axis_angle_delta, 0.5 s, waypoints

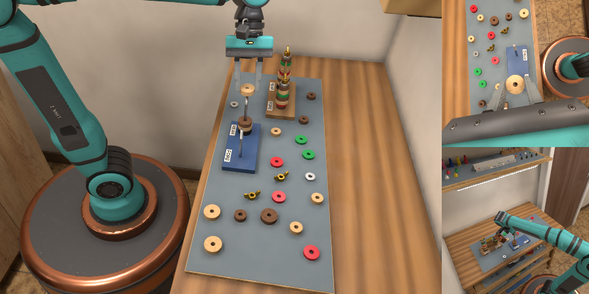R 475 41 179, 4 -42 -91, -100 -9 0, 37. Camera 497 -712 712, -8 70 -71, 99 12 0

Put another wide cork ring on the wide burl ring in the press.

position: 0.1 0.0 -1.1; gripper: 2.7
